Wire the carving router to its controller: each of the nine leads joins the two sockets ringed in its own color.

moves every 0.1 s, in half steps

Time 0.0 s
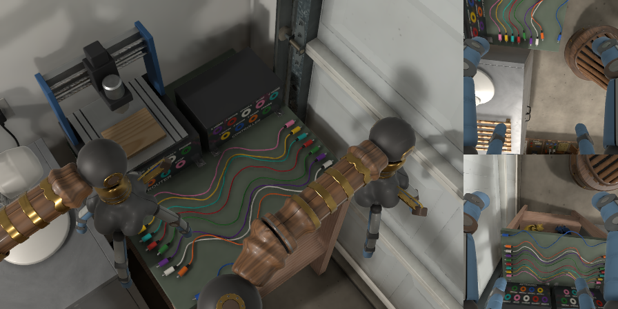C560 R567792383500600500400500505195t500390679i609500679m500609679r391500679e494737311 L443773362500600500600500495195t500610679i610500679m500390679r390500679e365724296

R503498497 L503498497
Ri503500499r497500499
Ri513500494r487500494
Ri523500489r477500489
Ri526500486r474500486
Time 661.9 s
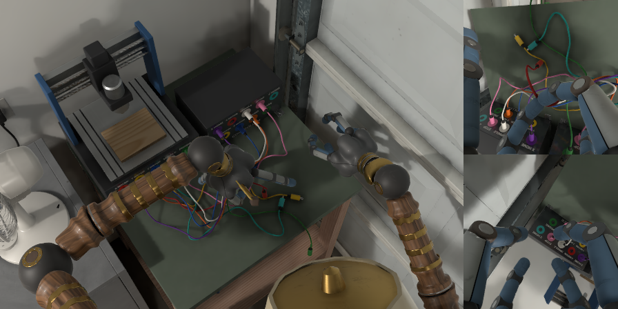C560 R558832455460549577409490459062t500459679i541500679m500541679r460500679e624845316 L501835421532592523490528404000t500508662i626500673m500493662r373500673e395784343

R481496478467510515500 L498476496506502493500i503500498
R474494470455514522500 L498478496506502493500
R470494467450516524500 L499478498506502493500
R471496469449516523500 L499476498504502494500
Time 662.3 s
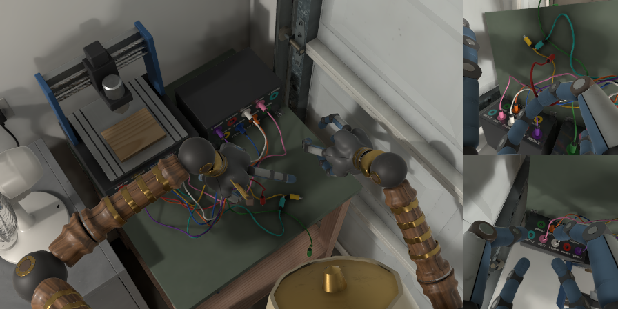C560 R553832449458564564409466475062t500459679i541500679m500541679r459500679e624841326 L500830421538589527490532406000t500508662i627500673m500493662r373500673e393786340

R471496469451514522500 L499476498504502494500
R471496469451514524500 L500472496504502494500e493494494
R473496468450514524500 L502466495505500496500
R473496468450514524500 L501456497503500497500
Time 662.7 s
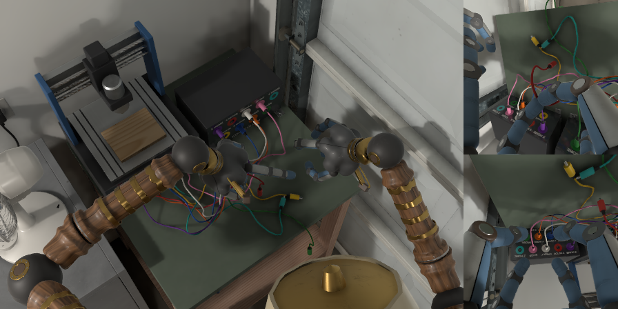C560 R546832442452577543416446502062t500459679i541500679m500541679r459500679e623835336 L500824421541586529491536407000t500508662i627500673m500493662r373500673e391784338

R474496470451516524500 L499448498
R474498470451516524500 L500442500502500499500
R473498468451514524500 L502438499e498464516
R473498468451514524500 L503452497
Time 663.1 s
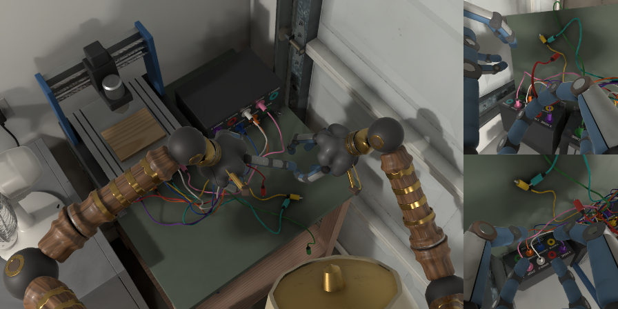C560 R539832435441578520429438534062t500459679i541500679m500541679r459500679e619833341 L500812422542586530491537407000t500508662i627500673m500493662r373500673e390779340

R476500469451514524500e488492516 L503476497
R474500470451514524500
R475500467451514524500
R480500474464510518500
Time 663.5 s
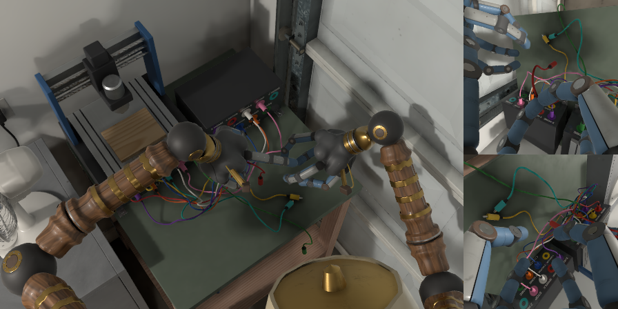C560 R533832427429570499445445563062t500459679i541500679m500541679r459500679e616833343 L501809421542586530491537407000t500508662i627500673m500493662r373500673e390777341

R493500488484504509500
hold
hold
hold
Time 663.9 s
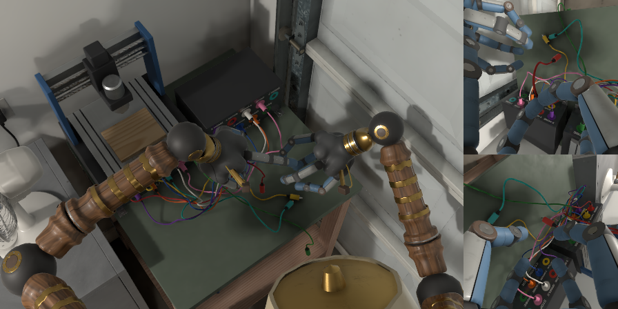C560 R532832426426567496449448568062t500459679i541500679m500541679r459500679e615834342 L501809421542586530491537407000t500508662i627500673m500493662r373500673e390777341

hold
hold
hold
hold
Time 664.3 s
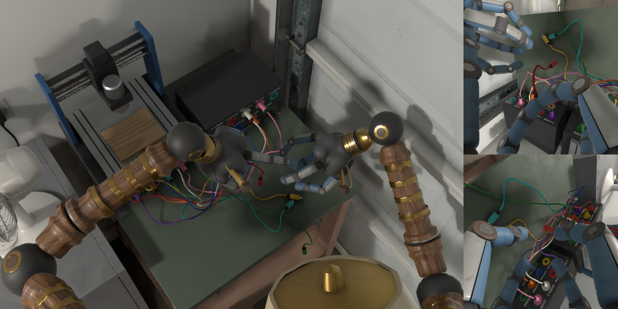C560 R532832426426567496449448568062t500459679i541500679m500541679r459500679e615834342 L501810421542586530491537407000t500508662i627500673m500493662r373500673e390777341

hold
hold
hold
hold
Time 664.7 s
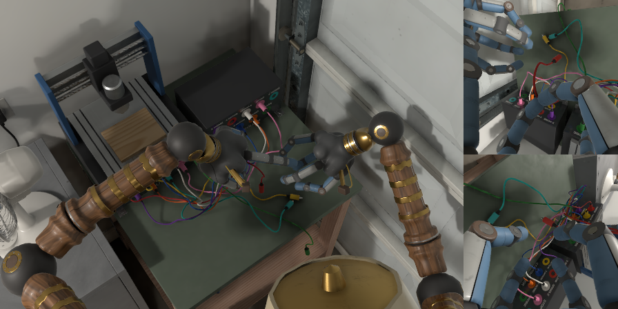C560 R532832426426567496449448568062t500459679i541500679m500541679r459500679e615834342 L501810421542586530491537407000t500508662i627500673m500493662r373500673e390777341

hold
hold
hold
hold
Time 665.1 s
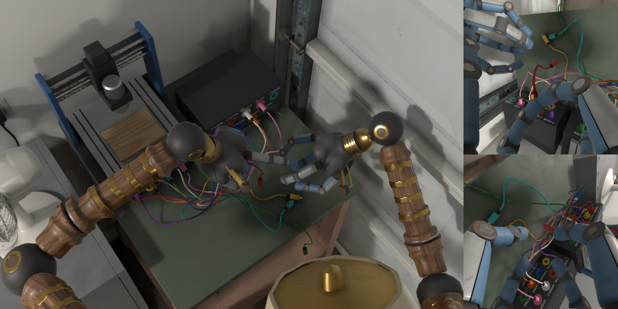C560 R532832426426567496449448568062t500459679i541500679m500541679r459500679e615834342 L501810421542586530491537407000t500508662i627500673m500493662r373500673e390777341

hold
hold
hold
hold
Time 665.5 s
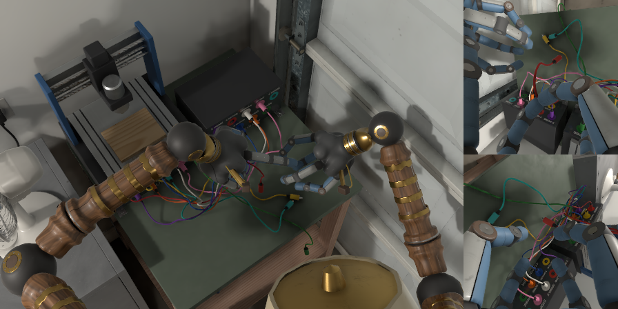C560 R532832426426567496449448568062t500459679i541500679m500541679r459500679e615834342 L501810421542586530491537407000t500508662i627500673m500493662r373500673e390777341

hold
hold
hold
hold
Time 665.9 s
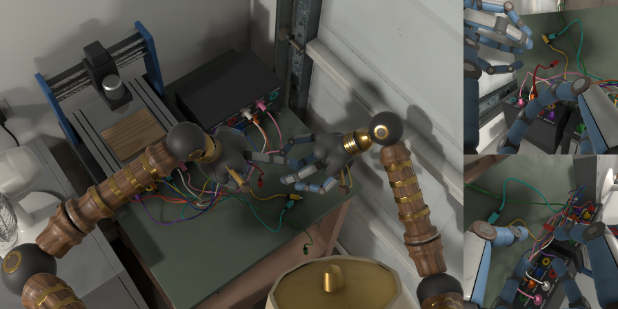C560 R532832426426567496449448568062t500459679i541500679m500541679r459500679e615834342 L501810421542586530491537407000t500508662i627500673m500493662r373500673e390777341

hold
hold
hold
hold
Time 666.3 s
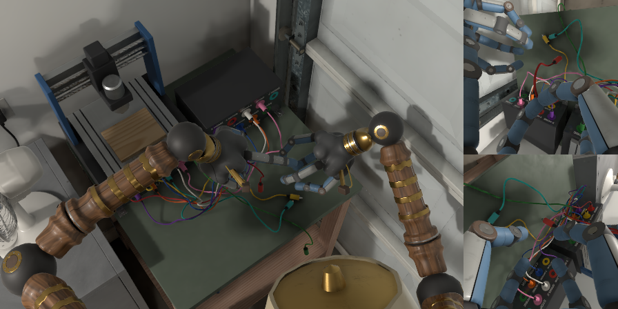C560 R532832426426567496449448568062t500459679i541500679m500541679r459500679e615834342 L501810421542586530491537407000t500508662i627500673m500493662r373500673e390777341

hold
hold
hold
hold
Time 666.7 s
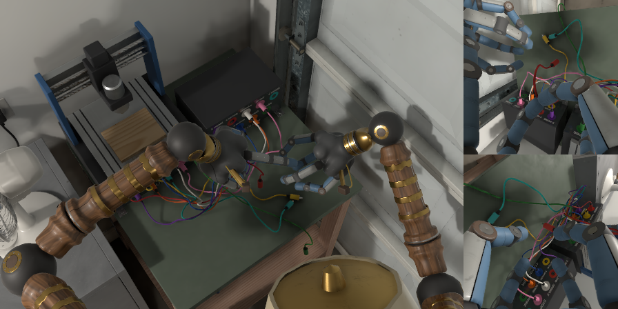C560 R532832426426567496449448568062t500459679i541500679m500541679r459500679e615834342 L501810421542586530491537407000t500508662i627500673m500493662r373500673e390777341

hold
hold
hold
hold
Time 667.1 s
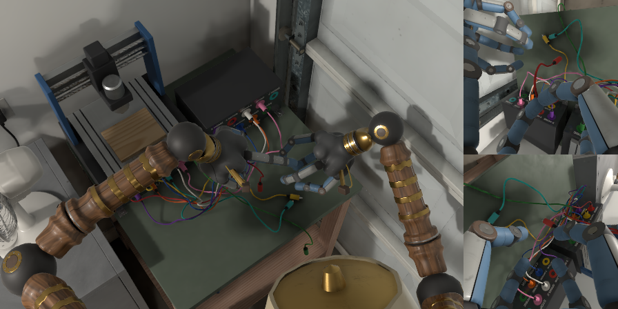C560 R532832426426567496449448568062t500459679i541500679m500541679r459500679e615834342 L501810421542586530491537407000t500508662i627500673m500493662r373500673e390777341

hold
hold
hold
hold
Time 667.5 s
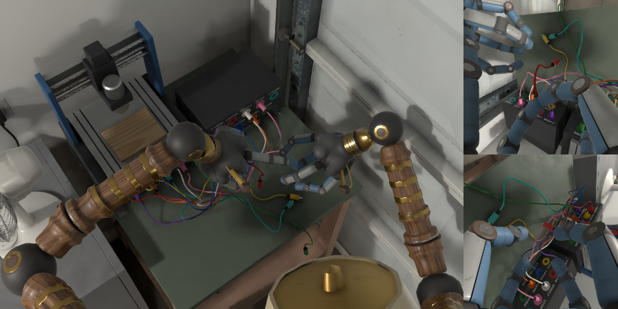C560 R532832426426567496449448568062t500459679i541500679m500541679r459500679e615834342 L501810421542586530491537407000t500508662i627500673m500493662r373500673e390777341

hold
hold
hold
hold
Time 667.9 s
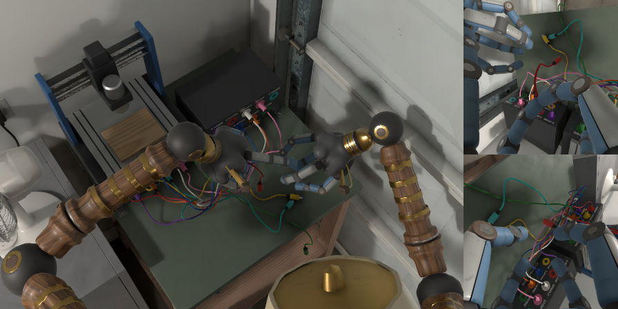C560 R532832426426567496449448568062t500459679i541500679m500541679r459500679e615834342 L501810421542586530491537407000t500508662i627500673m500493662r373500673e390777341

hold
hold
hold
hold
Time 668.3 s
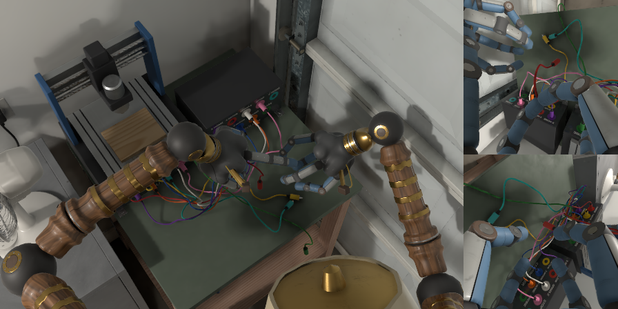C560 R532832426426567496449448568062t500459679i541500679m500541679r459500679e615834342 L501810421542586530491537407000t500508662i627500673m500493662r373500673e390777341

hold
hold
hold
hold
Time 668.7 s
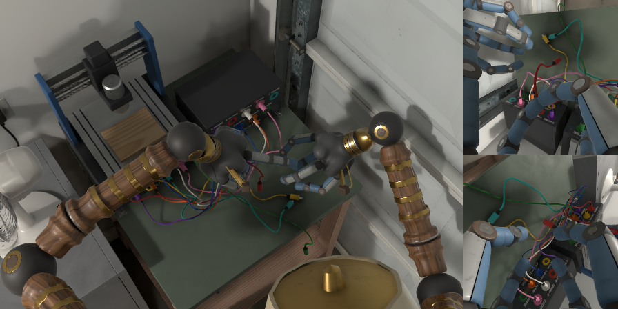C560 R532832426426567496449448568062t500459679i541500679m500541679r459500679e615834342 L501810421542586530491537407000t500508662i627500673m500493662r373500673e390777341

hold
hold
R497498499501496497500
R486498502503478492500
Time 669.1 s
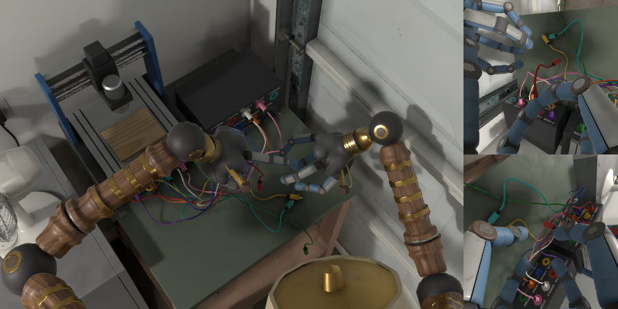C560 R531832426426568495448448567062t500459679i541500679m500541679r459500679e615833343 L501810421542586530491537407000t500508662i627500673m500493662r373500673e390777341

R474498505505460487500
R467498506505452482500e493422588
R465500505505450481500e499406592 L499498498
R467500504505450482500e496394589
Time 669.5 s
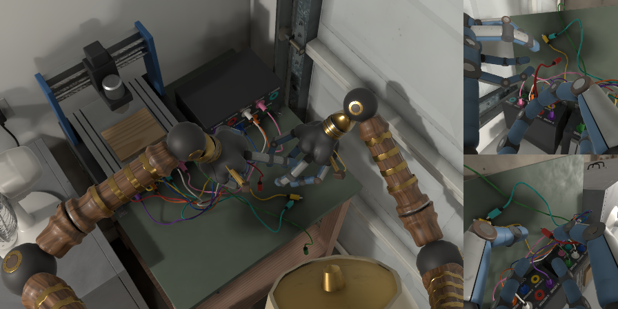C560 R525833427441576474422454543062t500459679i541500679m500541679r459500679e614818360 L500810422542586530491537407000t500508662i627500673m500493662r373500673e390777341

R469500503506452484500e486392583
R470502500506456484500e477398571
R471506500505460487500e468408560
R472512497504468489500e459436542
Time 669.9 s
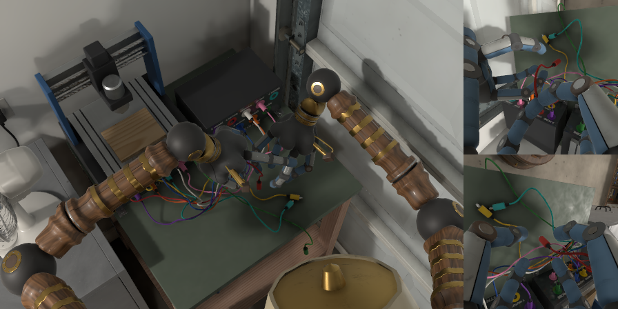C560 R519834427461583460408463511062t500459679i541500679m500541679r459500679e610796375 L500809421542586530491537407000t500508662i627500673m500493662r373500673e390777340

R473516494503476492500t500503500i497500500m500497500r504500500
R476522491504482494500t500509500i491500500m500491500r509500500
R478524490502488495500t500512500i488500500m500488500r513500500
R480526489502490495500t500512500i487500500m500487500r513500500
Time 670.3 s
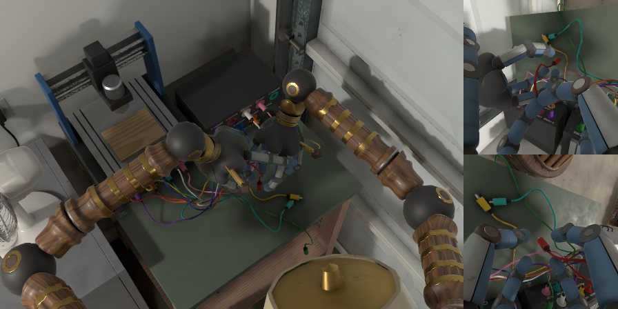C560 R513839426472585456405468497046t500468679i534500679m500533679r467500680e602792379 L500809421542586530491537407000t500508662i627500673m500493662r373500673e390777341

R480524489503490497500t500505500i494500500m500494500r507500500
R488514492501492497500t500505500i494500499m500494499r507500499
Rt500505500i494500499m500494499r507500499
Rt500505500
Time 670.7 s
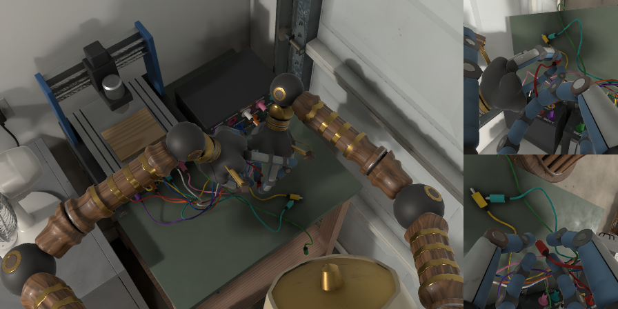C560 R510843425477586455405470491029t500476679i525500679m500524679r477500679e597791379 L500809421542586530491537407000t500508662i627500673m500493662r373500673e390777341

R504498498t500506500i495500500m500495500r505500500
Rt500505500i496500500m500495500r505500500
Rt500506500i495500500m500495500r505500500
Rt500506500i495500500m500495500r506500500
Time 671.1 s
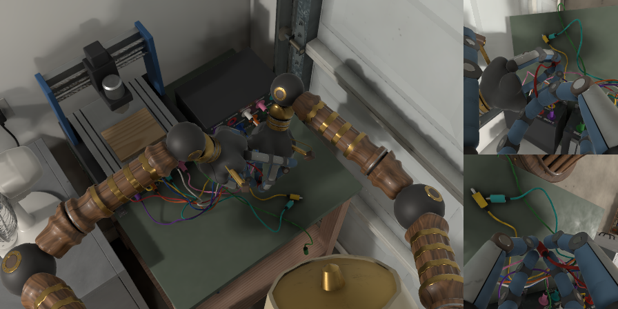C560 R511843425477586455405470491016t500483679i519500679m500518679r483500679e598791379 L500809421542586530491537407000t500508662i627500673m500493662r373500673e390777340

Rt500506500i495500500m500495500r506500500
Rt500501500i499500500m500499500r506500500
Rt500506496i492500495m500492495r508500495
Rt500514491i481500488m500480488r519500487
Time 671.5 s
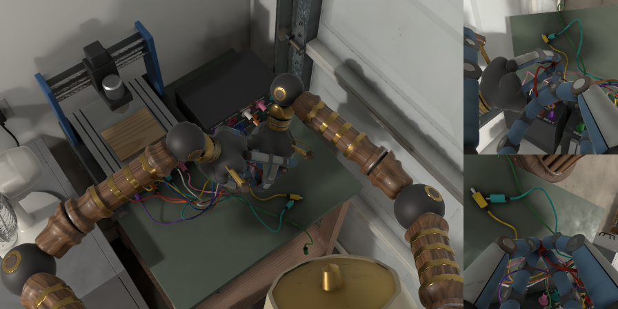C560 R510843425477586455405470491012t500485680i517500679m500517679r487500680e598791379 L500809421542586530491537407000t500508662i627500673m500493662r373500673e390777340

Rt500521486i471500480m500470480r529500478
Rt500522486i470500479m500469479r531500477
Rt500521486r530500478
Ri471500480m501471479
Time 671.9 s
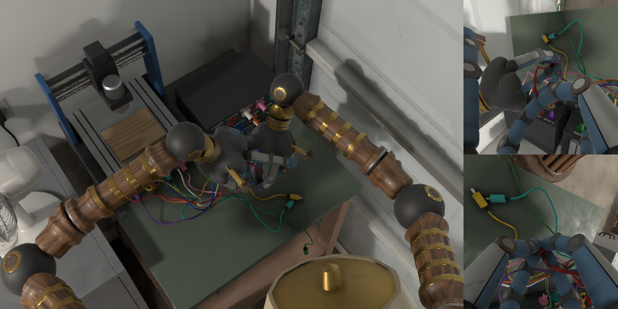C560 R510843425477586455405470491008t500487678i515500678m500515678r488500679e598791379 L500809421542586530491537407000t500508662i627500673m500493662r373500673e390777340

hold
hold
hold
hold
R503496497
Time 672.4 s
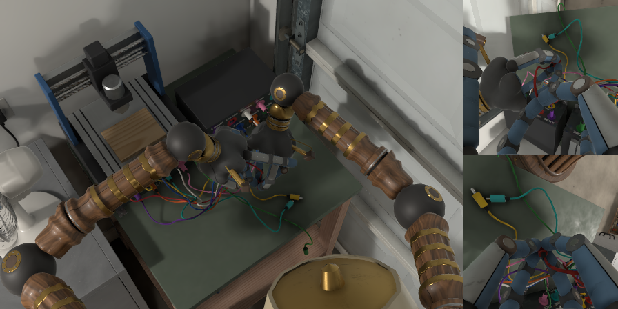C560 R511843425477586455405470491008t500487678i515500678m500515678r488500678e598791379 L500809421542586530491537407000t500508662i627500673m500493662r373500673e390777340

hold
R503498497
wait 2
L493502494501502502500i503500498r497500498
R502496499505500502500 L483506490503504501500t500499497i505500496m500504495r495500496
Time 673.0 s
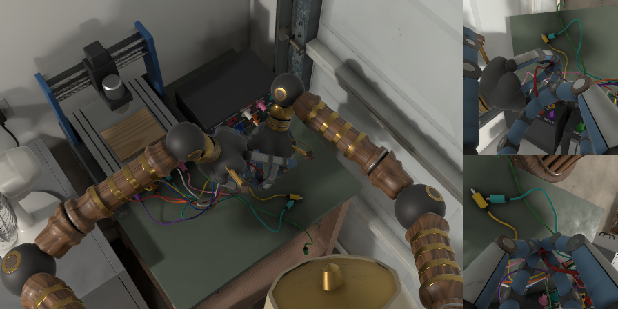C560 R511843425477586455405470491008t500487678i515500678m500515678r488500678e598792379 L500810421542586530491537408000t500508662i627500673m500493662r373500672e389777340

R500494509523494507500 L469506483503506503500t500509500i510500493m500491499r490500493
R497494519541486513500 L454504479504508505500t500516501i517500487m500482501r483500487
R496492521548482516500e549512487 L442502473507510506500t500516501m500481501e465502454
R497494523551482517500i471501481m501471481r530499478e552516484 L440502472507512506500t500509501i509500493m500488502r492500493e463500451
